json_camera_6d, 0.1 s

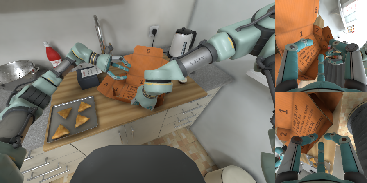R 20 52 535, -16 35 92, -26 88 -39, 22, tips 0 -19 146, 17 9 146, -17 9 146. L -58 -110 585, 93 32 20, 36 -60 -71, 52, tips 0 34 147, 29 -17 147, -29 -17 147. Base. Head 0 47. Camera 526, 0 -68 -73
{"right": {"position": [0.020, 0.052, 0.535], "rotation": [0.951, 0.304, 0.052, -0.262, 0.884, -0.386], "gripper": 0.022, "thumb": [0.000, -0.019, 0.146], "index": [0.017, 0.009, 0.146], "middle": [-0.017, 0.009, 0.146]}, "left": {"position": [-0.058, -0.110, 0.585], "rotation": [0.106, -0.733, 0.672, 0.360, -0.601, -0.713], "gripper": 0.052, "thumb": [0.000, 0.034, 0.147], "index": [0.029, -0.017, 0.147], "middle": [-0.029, -0.017, 0.147]}, "base": [0.000, 0.000, 0.000], "head": [-0.001, 0.819]}

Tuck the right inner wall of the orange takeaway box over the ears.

{"right": {"position": [0.017, 0.058, 0.551], "rotation": [0.951, 0.305, 0.053, -0.263, 0.885, -0.385], "gripper": 0.023, "thumb": [0.000, -0.020, 0.147], "index": [0.017, 0.010, 0.147], "middle": [-0.017, 0.010, 0.147]}, "left": {"position": [-0.058, -0.110, 0.585], "rotation": [0.108, -0.732, 0.672, 0.358, -0.602, -0.714], "gripper": 0.052, "thumb": [0.000, 0.033, 0.147], "index": [0.030, -0.017, 0.147], "middle": [-0.029, -0.017, 0.147]}, "base": [0.000, 0.000, 0.000], "head": [-0.003, 0.818]}
